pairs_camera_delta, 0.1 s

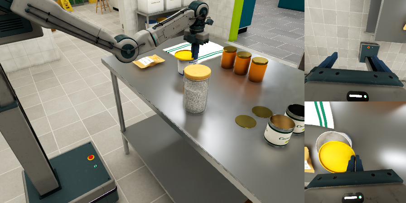R 206 -220 1037, 5 81 58, 67 40 -62, 3. L -446 -650 1302, 5 81 58, 54 47 -70, 110. Camera 1459, -5 -81 -58

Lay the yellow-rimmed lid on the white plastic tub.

R: position x=+0 y=+0 z=+1 rotation rx=+0.1 ry=+0.1 rz=+0.0 grip=+19 | L: position x=+0 y=+0 z=+0 rotation rx=+0.1 ry=+0.0 rz=+0.0
